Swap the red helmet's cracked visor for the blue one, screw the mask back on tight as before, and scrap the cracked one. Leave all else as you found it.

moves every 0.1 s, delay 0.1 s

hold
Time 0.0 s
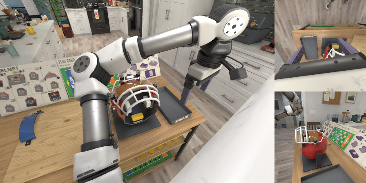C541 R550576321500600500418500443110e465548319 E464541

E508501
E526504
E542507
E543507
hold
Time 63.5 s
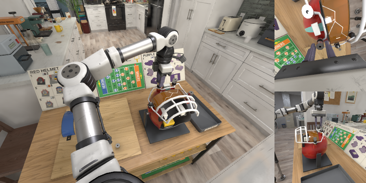C543 R528599363500600500507500400032e452557318 E475543

R500500501500560500500e500498499
R500500500500560500500
R500499500500560500500
R500500500500560500500e500499500
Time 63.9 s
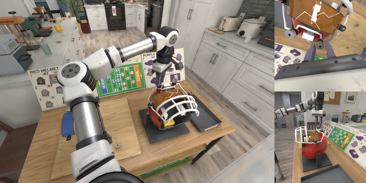C543 R528599363500600500429500430032e452557318 E475543

R499501500500560501500e501494499
R500500499500561501500
R501500500500561500468
R500500501500560500500
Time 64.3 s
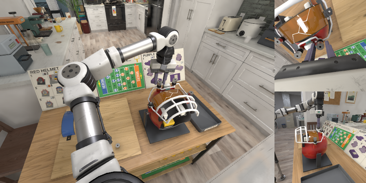C543 R528599363500600500400500509032e452558318 E475543

R500501500499556500500
R500500499500536500500
R500500500500515500500
hold
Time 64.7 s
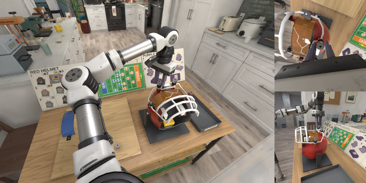C543 R528599363500600500432500573024e452562319 E475543

hold
hold
hold
R500500500500476500500
R500500500500452500500
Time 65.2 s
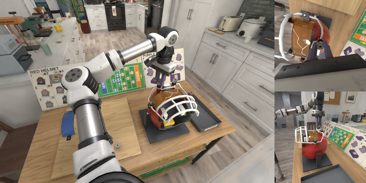C543 R528599363500600500432500573022e452562319 E475543

R500500500500440500500
R500500500500440500500
R500500500500439500500
R500499500500439500500
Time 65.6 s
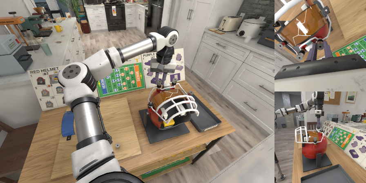C543 R528599363500600500400500499022e452558318 E475543

R500499500500440500500
R500499500501440500500
R500499500501440500500
R500499500500439500500
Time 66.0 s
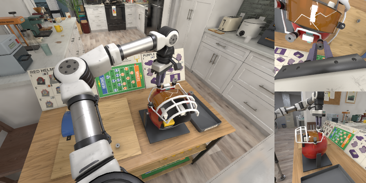C543 R528599363500600500436500423022e452553317 E475543

R500499500500439500500
R500499500501440500500e499494497
R500499500501440500500
R500499499500440500500e499501500
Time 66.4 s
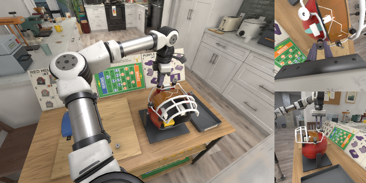C543 R528599363500600500517500402022e452548315 E475543

R500499499500440500500e500502501
R500499499500440500500
R500499499500439500500e500501500
R500499499500439500500
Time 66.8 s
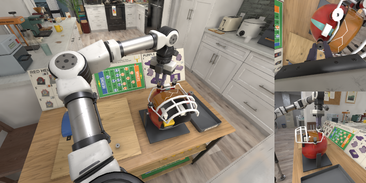C543 R528599363500600500591500459022e453548315 E475543

R500499499500440500500e499501500
R500499499500440500500e500502501
R500499499500440500500
R500499499500440500500e500501501
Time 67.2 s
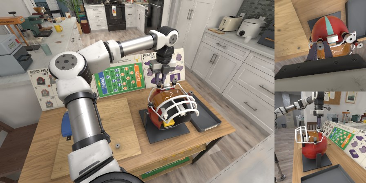C543 R528599363500600500594500533022e452548315 E475543

R500499499500440500500e500501501
R501499499500440500510e501499500
R501499499500439500509e502494498
R501499499500443500500
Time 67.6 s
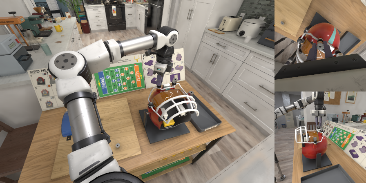C543 R528599363500600500537500593022e453547314 E475543

R501499499500464500500
R501499499500486500500
hold
R500499500
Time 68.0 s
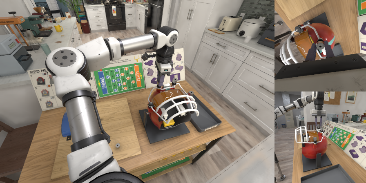C543 R528599363500600500493500600031e453544313 E475543

hold
hold
hold
hold
R500500500500524500500
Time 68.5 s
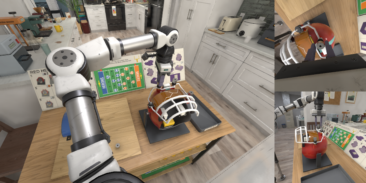C543 R528599363500600500494500600031e453544313 E475543

R500501500500548500500
R500501500500559500500
R500500500500560500500
R500500500500560501500
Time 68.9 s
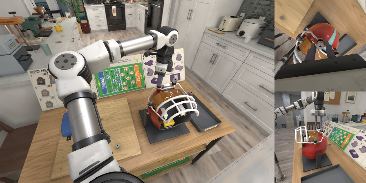C543 R528599363500600500546500589031e452548315 E475543

R500500500500560500500e499517506
R500500500500561500500
R500501500500561500500
R500500500500560500500
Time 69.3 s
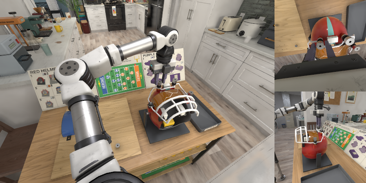C543 R528599363500600500597500523031e452555317 E475543

R500500500500560500500
R500500500500560500500e500499500
R500500500500560500500
R500500500500560500500
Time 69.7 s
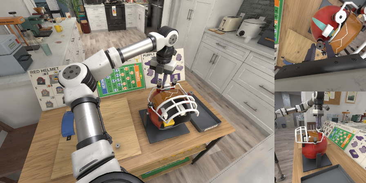C543 R528599363500600500580500440031e452558318 E475543

R500501500500561500500e500498499
R500500500500561500500
R499499500500560500500
R500500500500560500500e500502501
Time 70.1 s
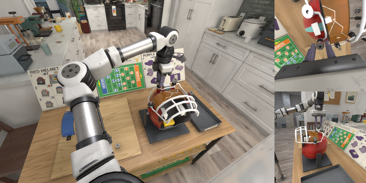C543 R528599363500600500507500400031e452557318 E475543

R500501500500560501500e500494498
R500500500500560500500
R500500500500560500500e501502501
R500500500500560500500e500496499
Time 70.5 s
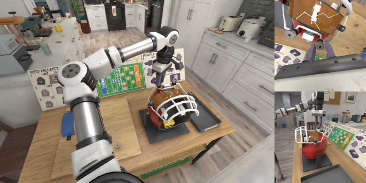C543 R528599363500600500429500430031e452558318 E475543

R500500500500561500500
R500499500500561500500
R500500500500560500469e501504502
R500501500500560501500
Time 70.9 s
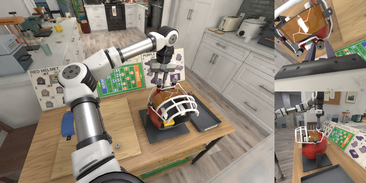C543 R528599363501600500400501509031e452559319 E475543

R500500500500556500500
R500500500500537500500
R501500500
hold
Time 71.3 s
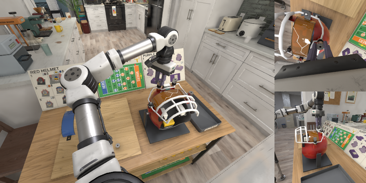C543 R528599363500600500432500573023e452561319 E475543

R501500500500500500500
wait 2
R501500500500476500500
R501500500500452500500
R501500500500440500500
